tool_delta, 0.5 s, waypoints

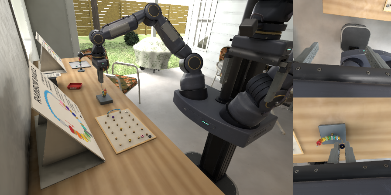R -238 348 841, 0 100 0, -53 0 85, 12. L 261 160 384, 0 100 0, -53 0 85, 110. Base. Camera 466, 2 47 88, 100 -5 0

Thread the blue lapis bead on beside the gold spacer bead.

R500500508500500500488 L500500500500500500500 B500500500
